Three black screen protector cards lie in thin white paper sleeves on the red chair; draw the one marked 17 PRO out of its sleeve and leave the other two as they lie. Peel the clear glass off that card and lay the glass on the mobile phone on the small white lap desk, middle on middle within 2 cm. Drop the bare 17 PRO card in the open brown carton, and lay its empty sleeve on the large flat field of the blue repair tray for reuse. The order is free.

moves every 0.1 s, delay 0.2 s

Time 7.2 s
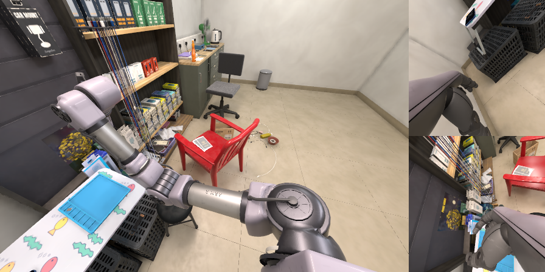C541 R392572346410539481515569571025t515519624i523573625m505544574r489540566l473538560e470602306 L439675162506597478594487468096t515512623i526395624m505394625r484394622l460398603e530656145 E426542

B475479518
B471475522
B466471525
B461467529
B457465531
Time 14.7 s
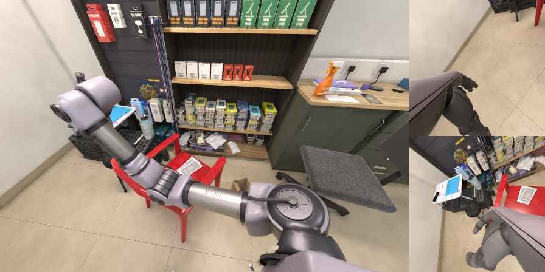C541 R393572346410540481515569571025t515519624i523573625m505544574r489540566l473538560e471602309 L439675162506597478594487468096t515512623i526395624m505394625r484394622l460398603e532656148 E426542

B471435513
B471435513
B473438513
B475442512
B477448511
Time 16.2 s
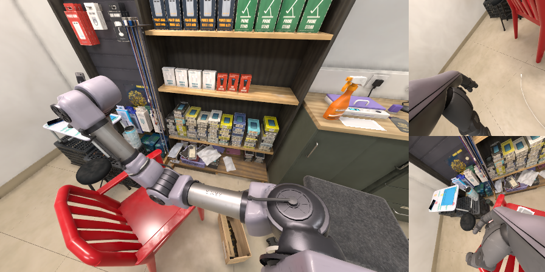C541 R392572346410539481515569571025t515519624i523573625m505544574r489540566l473538560e469602307 L439675162506597478594487468096t515512623i526395624m505394625r484394622l460398603e530656145 E426542

hold
hold
hold
hold
hold
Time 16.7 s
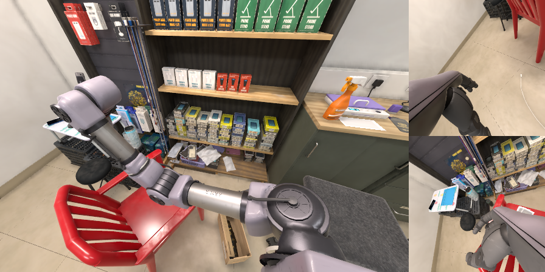C541 R393572346410540481515569571025t515519624i523573625m505544574r489540566l473538560e469602306 L439675162506597478594487468096t515512623i526395624m505394625r484394622l460398603e530656145 E426542

E510509
E534530
E561554
E576567
E567559
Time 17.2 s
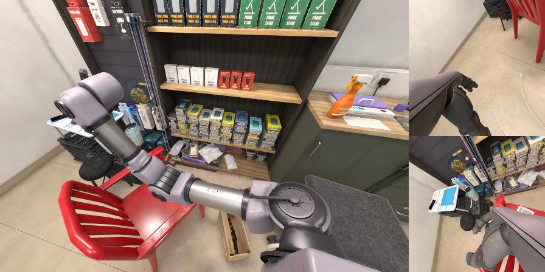C545 R400571353409540487520569570025t515519624i523573625m505544574r489540566l473538560e474601309 L435674167505597478592487462096t515512623i526395624m505394625r484394622l460398603e524655144 E430545

hold
hold
hold
hold
hold
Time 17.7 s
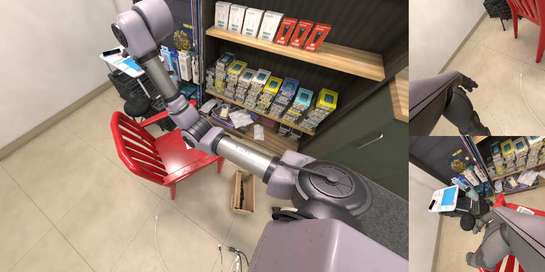C558 R436567379409540511537569562025t515519624i523573625m505544574r489540566l473538560e495597316 L420670190499597477579487440096t515512623i526395624m505394625r484394622l460398603e501651144 E445558

hold
hold
R499522503498500497500
R498544505496500494500
R498558506494500493500
R499556505494500494500
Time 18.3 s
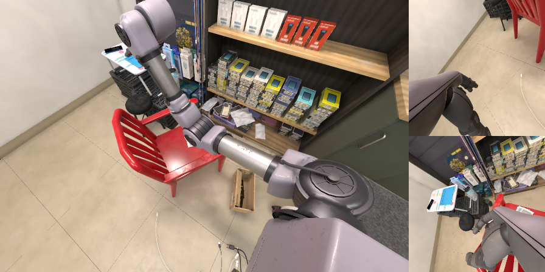C558 R436576380411544510541569560025t515519624i523573625m505544574r489540566l473538560e497601316 L420670190499597477578487439096t515512623i526395624m505394625r484394622l460398603e500650144 E446559

R501556504494500493500
R502555503495500493500
R504556502495499493500
R506556501495500493500
R509554499495500493500
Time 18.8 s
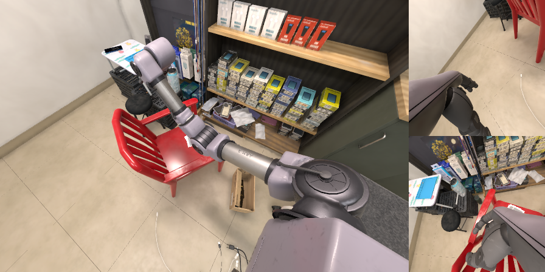C558 R437608382417556504549569553025t515519624i523573625m505544574r489540566l473538560e503612314 L420670190499597477578487439096t515512623i526395624m505394625r484394622l460398603e500650144 E446559

R509554498494500493500
R510554497494500494500
R512554496495500494500
R515555495495500493500
R516553494495501493500
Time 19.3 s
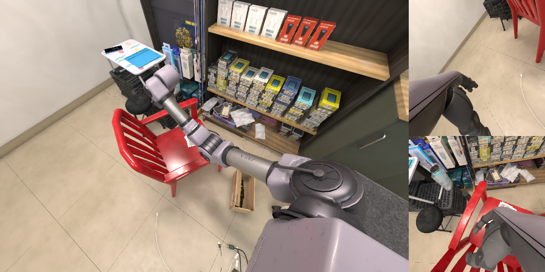C558 R442636380424565499557568547025t515519624i523573625m505544574r489540566l473538560e510623311 L420670190499597477578487439096t515512623i526395624m505394625r484394622l460398603e500650144 E446559

R518554493494501493500
R518552492494500494500
R521552491495500494500
R522551490495501493500
R524551488495501493500
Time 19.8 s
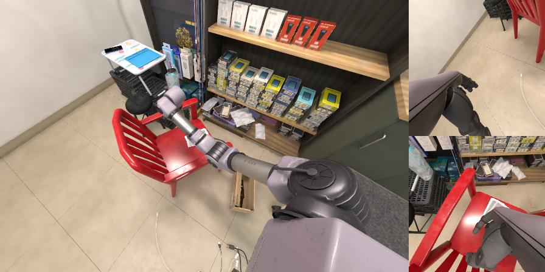C558 R451660377431572493564565541025t515519624i523573625m505544574r489540566l473538560e517631307 L420670190499597477578487439096t515512623i526395624m505394625r484394622l460398603e500650144 E446559

R524549488495500494500
R525548487495500494500
R527546487495501494500
R529545485495501494500
R530544484495501494500
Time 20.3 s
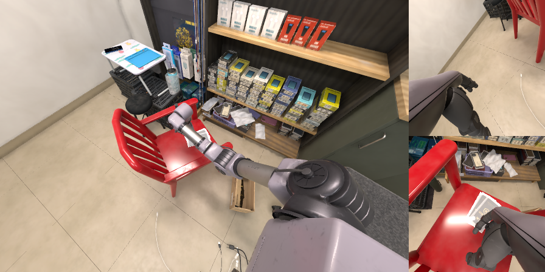C558 R464686370439578487572561534025t515519624i523573625m505544574r489540566l473538560e526639303 L420670190499597477578487439096t515512623i526395624m505394625r484394622l460398603e500650144 E446559

R531543483495501493500
R529540485495501494500
R519526490497500496500
hold
hold
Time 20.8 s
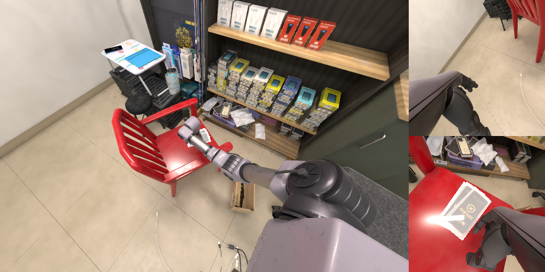C558 R479706362447583481578556528025t515519624i523573625m505544574r489540566l473538560e534644299 L420670190499597477578487439096t515512623i526395624m505394625r484394622l460398603e500650144 E446559

hold
hold
R497509501
R495517502
R494519503
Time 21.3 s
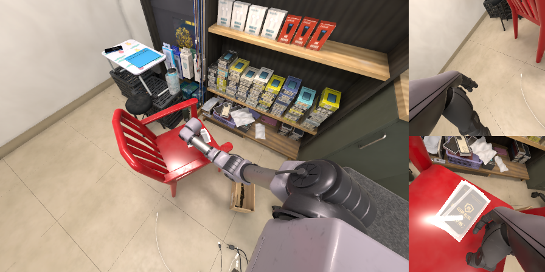C558 R478709363448583481578556529025t515519624i523573625m505544574r489540566l473538560e533644299 L420670190499597477578487439096t515512623i526395624m505394625r484394622l460398603e500650144 E446559

R496515502500500500500
R498512501
R500510500
hold
hold
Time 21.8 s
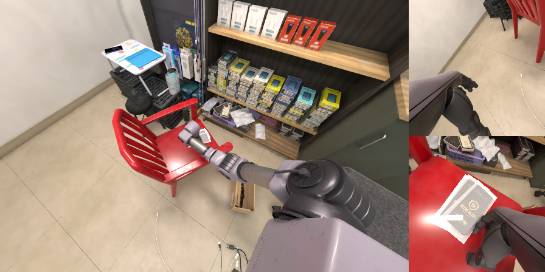C558 R477716363448583480578556529025t515519624i523573625m505544574r489540566l473538560e529641300 L420670190499597477578487439096t515512623i526395624m505394625r484394622l460398603e500650144 E446559

R500500500
hold
hold
R500501500
R500502500
hold
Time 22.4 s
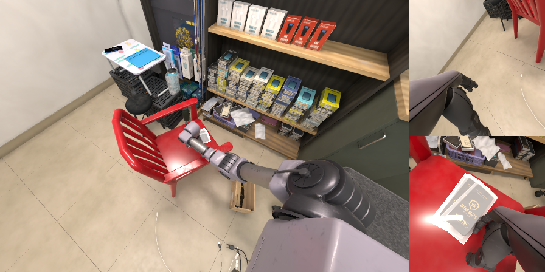C558 R477716363448583481578556529025t515519624i523573625m505544574r489540566l473538560e529641300 L420670190499597477578487439096t515512623i526395624m505394625r484394622l460398603e500650144 E446559

R500502500
R500502500
R500502500
R500502500
R500502500
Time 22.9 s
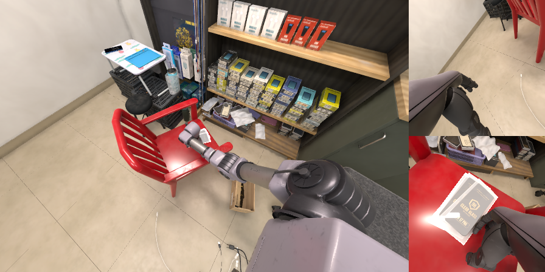C558 R477717363448583481578556529025t515519624i523573625m505544574r489540566l473538560e528641300 L420670190499597477578487439096t515512623i526395624m505394625r484394622l460398603e500650144 E446559

R500502500
R500502500
R500502500
R500502500
R500500500i500502501
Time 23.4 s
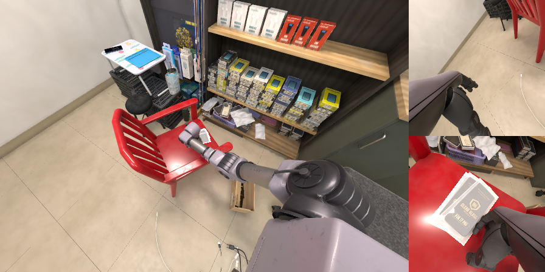C558 R477718363448583481578556529024t515519624i523572625m505544574r489540566l473538560e528641300 L420670190499597477578487439096t515512623i526395624m505394625r484394622l460398603e500650144 E446559

Ri500503501
R500500499i500503501
Ri500503500
Ri500503500
hold
R500500500i500503500
R500498500i500504500
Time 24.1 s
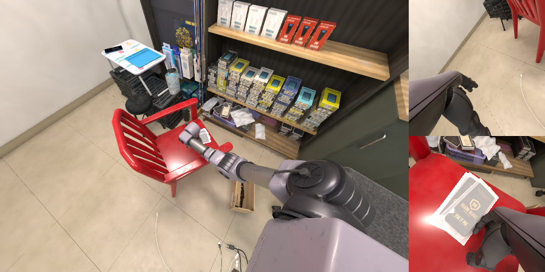C558 R477717363448583481578556529024t515519624i523573625m505544574r489540566l473538560e528641300 L420670190499597477578487439096t515512623i526395624m505394625r484394622l460398603e500650144 E446559

R500497500
R500498501
R499499502i500499500
Ri500498500
Ri500498500
R500500501
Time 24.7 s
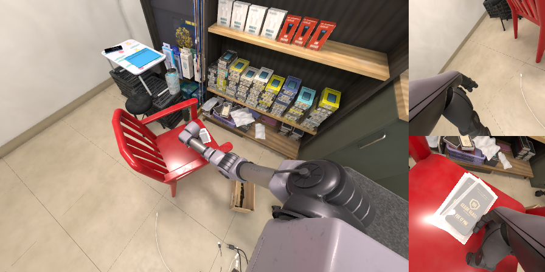C558 R476717364448583481578556529026t515519624i523575625m505544574r489540566l473538560e528641300 L420670190499597477578487439096t515512623i526395624m505394625r484394622l460398603e500650144 E446559

hold
hold
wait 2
R500501500
R500502500
R500502500
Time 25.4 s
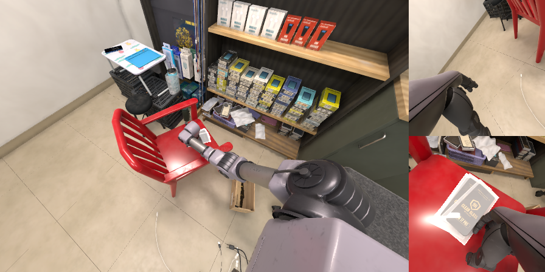C558 R476717364448583481578556529025t515519624i523574625m505544574r489540566l473538560e528641301 L420670190499597477578487439096t515512623i526395624m505394625r484394622l460398603e500650144 E446559

hold
R500501500
R500502500
hold
R500500500
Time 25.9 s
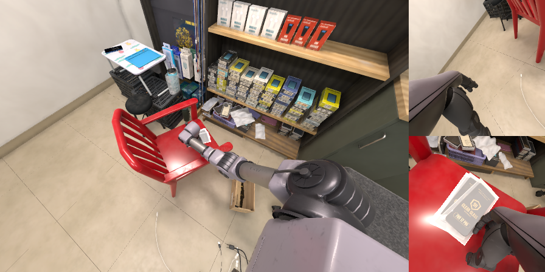C558 R476717364448583481578556529024t515519624i523573625m505544574r489540566l473538560e527640301 L420670190499597477578487439096t515512623i526395624m505394625r484394622l460398603e500650144 E446559

hold
hold
Ri500501501
Ri500502501
hold
hold
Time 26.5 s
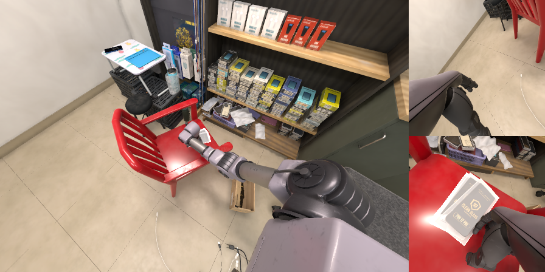C558 R476717364448583481578556529025t515519624i523573626m505544574r489540566l473538560e528640301 L420670190499597477578487439096t515512623i526395624m505394625r484394622l460398603e500650144 E446559

hold
hold
hold
Ri500503500
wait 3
R500501499i500503500
R499501498
R497501497
R495501494499501500500i500503500
R492501490
R491501487498500499500i500503501
R492501486497499499500
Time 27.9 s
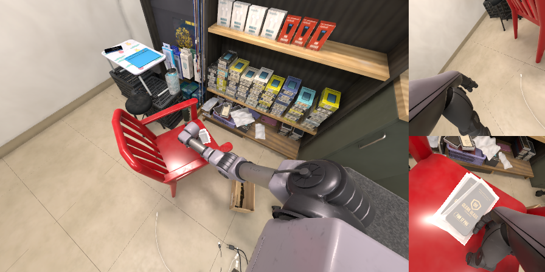C558 R475717362448583481578556528025t515519624i523574625m505544574r489540566l473538560e526641299 L420670190499597477578487439096t515512623i526395624m505394625r484394622l460398603e500650144 E446559

R493501486496499498500
R493501486496499498500
R494501485495499498500
R495501485495499498500
R496501485494499497500
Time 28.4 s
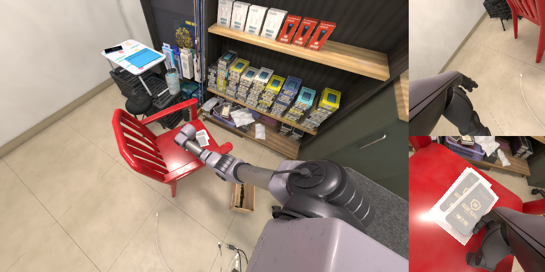C558 R471717356451583475580555526025t515519624i523574626m505544574r489540566l473538560e523640297 L420670190499597477578487439096t515512623i526395624m505394625r484394622l460398603e500650144 E446559

R496501486494499497500i500502500
R496501486494499497500
R497501485494499497500
R498501488495499498500
hold
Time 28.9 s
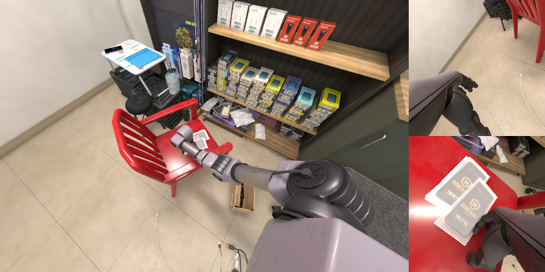C558 R470717349455583467582553523025t515519624i523574626m505544574r489540566l473538560e519638297 L420670190499597477578487439096t515512623i526395624m505394625r484394622l460398603e500650144 E446559

hold
hold
hold
hold
hold
hold
hold
hold
hold
hold
hold
hold
hold
hold
hold
Ri500503501
hold
hold
hold
hold
hold
hold
hold
Ri500504500
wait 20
R501502494498500499500
R501502489496499498500
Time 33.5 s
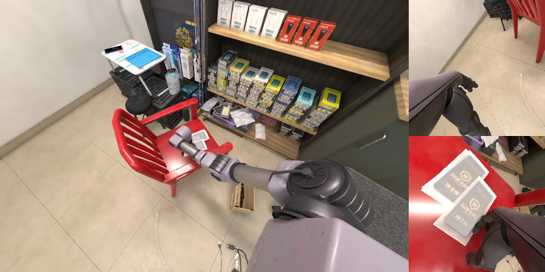C558 R469717347456583464582553521025t515519624i523574626m505544574r489540566l473538560e519638297 L420670190499597477578487439096t515512623i526395624m505394625r484394622l460398603e500650144 E446559

R501502485495499497500
R502502484495498497500
R504502484496498498500
R507502485496498499500
R511502488496498499500
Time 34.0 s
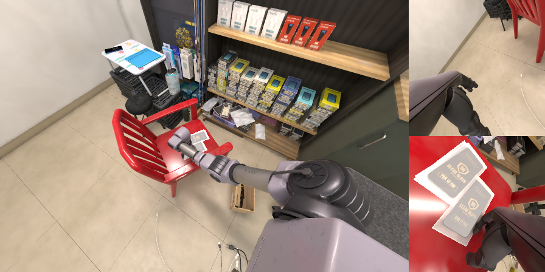C558 R471717341461582458584551520025t515519624i523573625m505544574r489540566l473538560e518639295 L420670190499597477578487439096t515512623i526395624m505394625r484394622l460398603e500650144 E446559

R513502490497497500500
R515502493498497500500
R516502495499497500500i500505500
R517501497499497500500
R516501499499497501500i500506501
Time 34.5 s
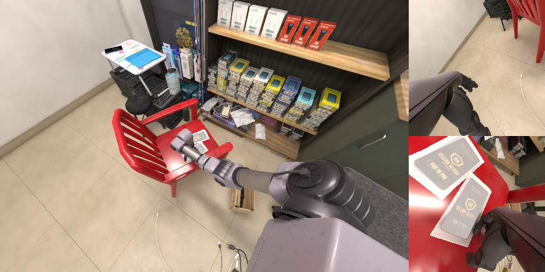C558 R477717337463580454583551522024t515519624i523572625m505544574r489540566l473538560e524643292 L420670190499597477578487439096t515512623i526395624m505394625r484394622l460398603e500650144 E446559

R516501501499497501500
R517501503499498501500i500506501
R517501503499498501500
R516501504499497501500i501507501
R517501505499497500500
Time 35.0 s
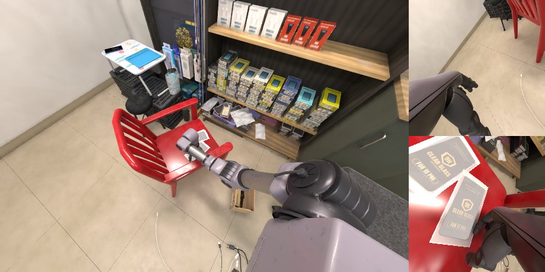C558 R485717338464579451581553525024t515519624i523572625m505544574r489540566l473538560e532646292 L420670190499597477578487439096t515512623i526395624m505394625r484394622l460398603e500650144 E446559

R516501506500497500500
R515502507500497501500
R514502508499497501500i501507501
R514501509499498501500
R513501509499498501500i501509501
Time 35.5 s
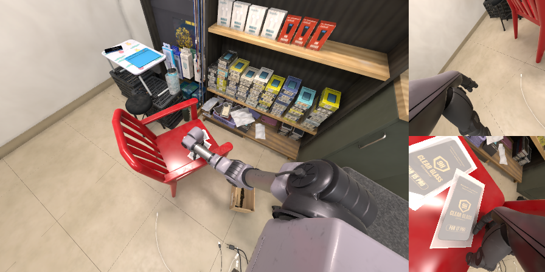C558 R492717341466578448579554529024t515519624i523572625m505544574r489540566l473538560e537647294 L420670190499597477578487439096t515512623i526395624m505394625r484394622l460398603e500650144 E446559

R509501506500498500500
hold
Ri501509501
hold
R501502500
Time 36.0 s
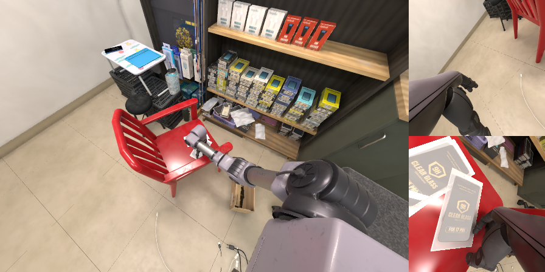C558 R494717343466578447578554531025t515519624i523573626m505544574r489540566l473538560e539646296 L420670190499597477578487439096t515512623i526395624m505394625r484394622l460398603e500650144 E446559

hold
Ri501509500
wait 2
R506501500499495502500
R512501500499489504500
R517501501498484505500
R516501501498483505500i501508501
R515501502498482505500
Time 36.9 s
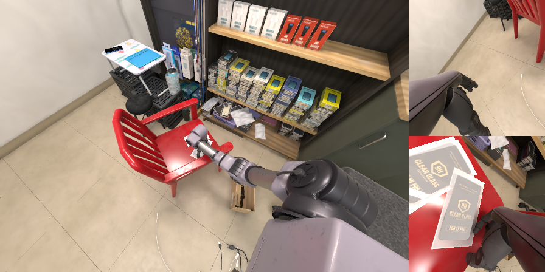C558 R497717343469576443573557538025t515519624i523574625m505544574r489540566l473538560e543647296 L420670190499597477578487439096t515512623i526395624m505394625r484394622l460398603e500650144 E446559

R515501503498482505500
R516501504498482505500
R515501505498483505500i501507501
R515501506498482505500
R514502507498482505500
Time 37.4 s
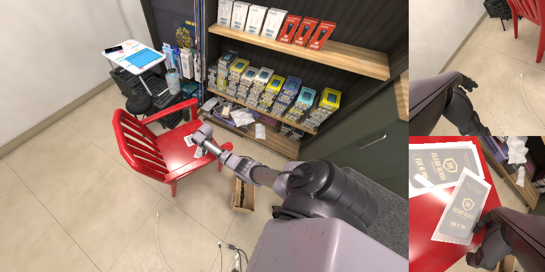C558 R505716345483572432550565557025t515519624i523575626m505544574r489540566l473538560e549647298 L420670190499597477578487439096t515512623i526395624m505394625r484394622l460398603e500650144 E446559

R515502509498482505500
R515501510498482505500i501507501
R513501510499482505500
R512501509499482504500
R510501509498483504500
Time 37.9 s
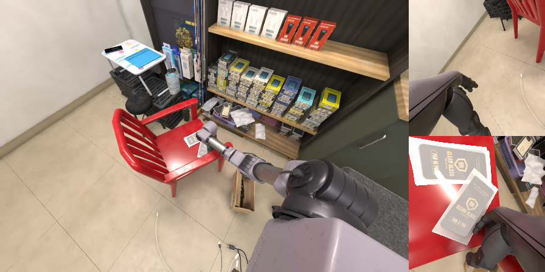C558 R512716349498569427527570566025t515519624i523574626m505544574r489540566l473538560e553646302 L420670190499597477578487439096t515512623i526395624m505394625r484394622l460398603e500650144 E446559

R510501511498483504500
R510501512499482505500
R509501512499482505500
R511501515499477506500
R514501521498469508500i501507500
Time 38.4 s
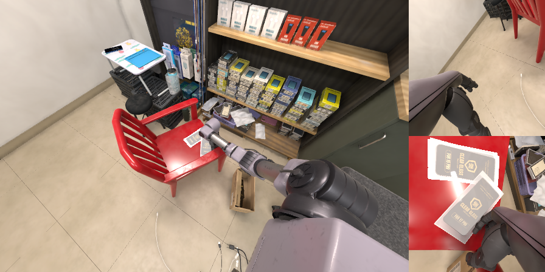C558 R516716353511567427507573568025t515519624i523574626m505544574r489540566l473538560e553644305 L420670190499597477578487439096t515512623i526395624m505394625r484394622l460398603e500650144 E446559

R508502518498482504500
R507501516498482504500
R505501513499482504500i501506500
R504501513499482504500
R504501513499482504500
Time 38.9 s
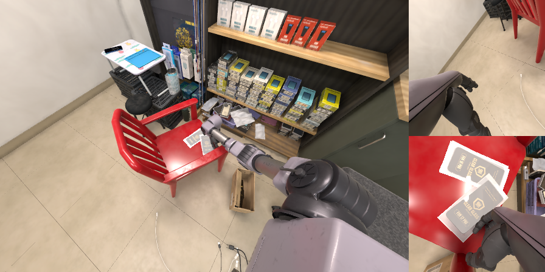C558 R522716362534567434471574561025t515519624i523574625m505544574r489540566l473538560e549640311 L420670190499597477578487439096t515512623i526395624m505394625r484394622l460398603e500650144 E446559

R503501515499482504500i500506501
R502501515500482504500
R501501514500482504500i500505501
R500501514499482504500
R500501516499481504500
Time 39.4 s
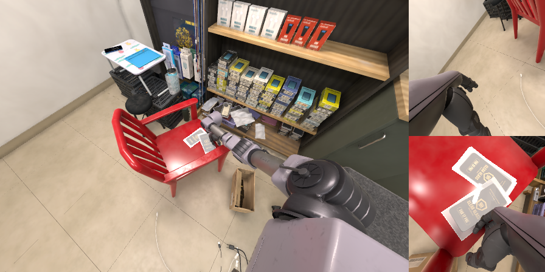C558 R523717368546569444451572549025t515519624i523574626m505544574r489540566l473538560e543634317 L420670190499597477578487439096t515512623i526395624m505394625r484394622l460398603e500650144 E446559

R499500512500487503500
R499500506500494501500
hold
hold
R500495499501501499500
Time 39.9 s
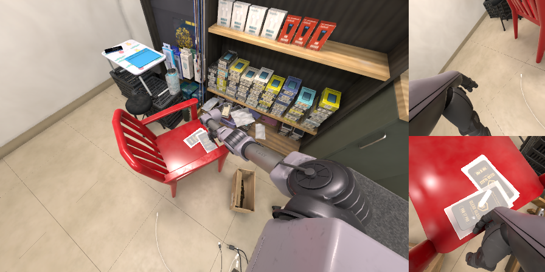C558 R523717374554570454438570535025t515519624i523574626m505544574r489540566l473538560e534626323 L420670190499597477578487439096t515512623i526395624m505394625r484394622l460398603e500651144 E446559

R500490498501504499500
R498490497501510498500i500501500
R496494496501515497500i500496499
R493496496502518496500i500495499
R493496496502519496500
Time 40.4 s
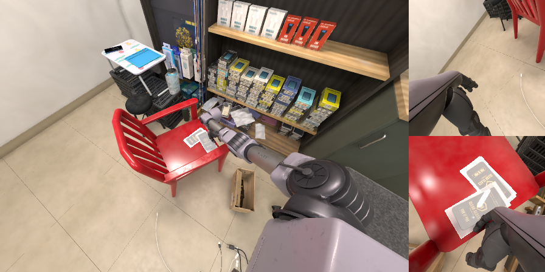C558 R523713373551570450443571542027t515519624i523578626m505544574r489540566l473538560e540631320 L420670190499597477578487439096t515512623i526395624m505394625r484394622l460398603e500650144 E446559

R495497495502519496500
R496497494502519496500
R496497495502519496500
R495497495502519496500
R494497496502518496500
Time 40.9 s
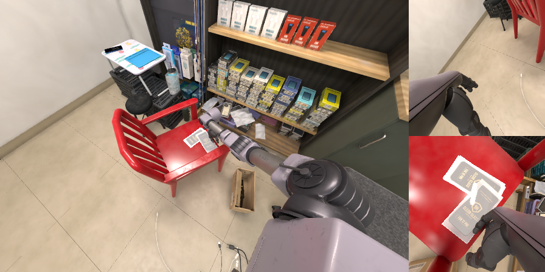C558 R519712370537569438466572560025t515519624i523574625m505544574r489540566l473538560e543635317 L420670190499597477578487439096t515512623i526395624m505394625r484394622l460398603e500650144 E446559

R494497495502518496500
R495496495502519496500
R496497494502518496500
R496497494502518496500
R494497494502518495500
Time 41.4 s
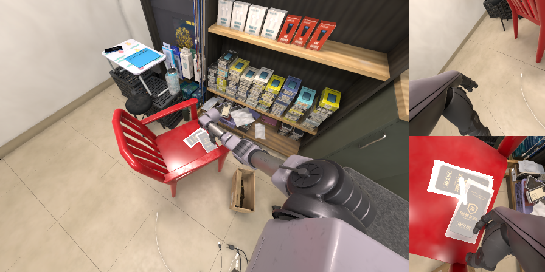C558 R516710368520570431493571570025t515519624i523574625m505544574r489540566l473538560e546637314 L420670190499597477578487439096t515512623i526395624m505394625r484394622l460398603e500650144 E446559

R494499494502518495500
R493501493503518494500
R494502492503518494500
R494502491503518494500
R495502492503518494500
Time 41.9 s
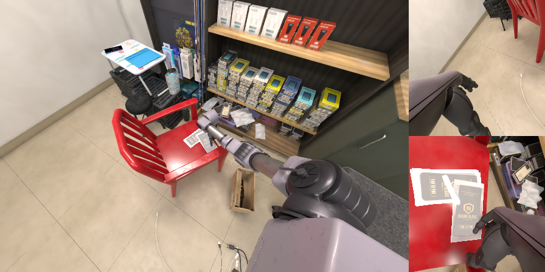C558 R512709364504572431523567571025t515519624i523574625m505544574r489540566l473538560e546640310 L420670190499597477578487439096t515512623i526395624m505394625r484394622l460398603e500650144 E446559

R494503491503518493500
R493502492503517493500
R493502492502517494500
R493502492503518494500
R494502491503518494500
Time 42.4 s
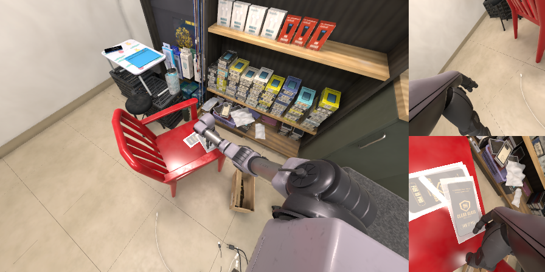C558 R509711360491576436551559563025t515519624i523574625m505544574r489540566l473538560e544642307 L420670190499597477578487439096t515512623i526395624m505394625r484394622l460398603e500650144 E446559

R494502491503517494500
R494502491502517494500
R493501492503518493500
R493501491503518493500
R493502491503517494500
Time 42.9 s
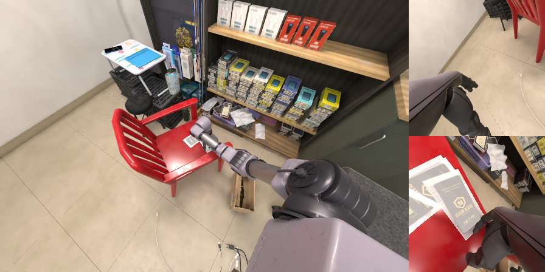C558 R505712356480581445574549545025t515519624i523574625m505544574r489540566l473538560e540643303 L420670190499597477578487439096t515512623i526395624m505394625r484394622l460398603e500650144 E446559

R494503491503518494500
R494504493503518494500
R495505495503518494500
R497507499503518494500
R498508501503517495500
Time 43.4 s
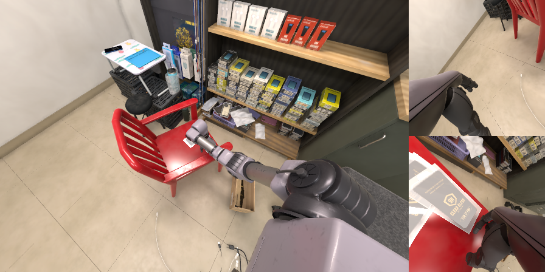C558 R501714352473587458591537518025t515519624i523574625m505544574r489540566l473538560e536643301 L420670190499597477578487439096t515512623i526395624m505394625r484394622l460398603e500650144 E446559

R499505501502510497500
hold
R500500500
R500500500500500500500
hold
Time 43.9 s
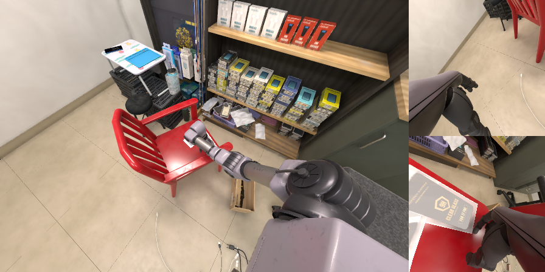C558 R501716353471589465595532505025t515519624i523574625m505544574r489540566l473538560e534642302 L420670190499597477578487439096t515512623i526395624m505394625r484394622l460398603e500650144 E446559

R499501501
R498503501499501500500
R498503501
R499503501
R500502500
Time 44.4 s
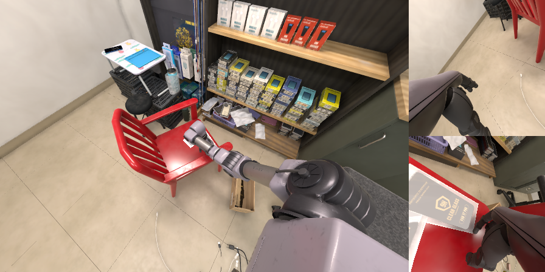C558 R500717353471589465595532503025t515519624i523574625m505544574r489540566l473538560e532641303 L420670190499597477578487439096t515512623i526395624m505394625r484394622l460398603e500650144 E446559

R500502499
R500502500
R500502500
R500501500
R500502500
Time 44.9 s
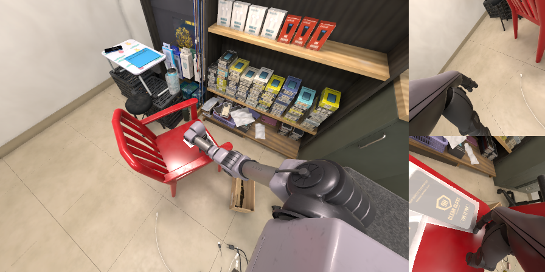C558 R500718353471589465595532503025t515519624i523573625m505544574r489540566l473538560e532641303 L420670190499597477578487439096t515512623i526395624m505394625r484394622l460398603e500650144 E446559

R500500500i500500501
Ri500501501
hold
Ri500501500
hold
Ri500502500
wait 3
R501501497499499500500
R502501493497499499500
R503501490496500498500
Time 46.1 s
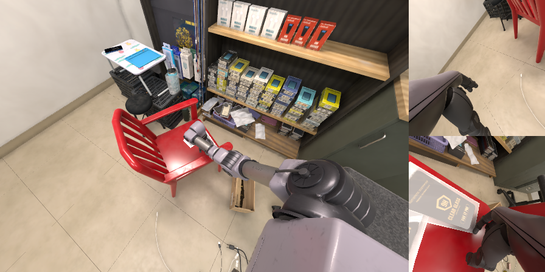C558 R500718353471589465595532504025t515519624i523573626m505544574r489540566l473538560e532641303 L420670190499597477578487439096t515512623i526395624m505394625r484394622l460398603e500650144 E446559

R503501489496500498500
R504502489496500498500
R504502489495500498500
R504501489495500497500i500503501
R504501489495500497500
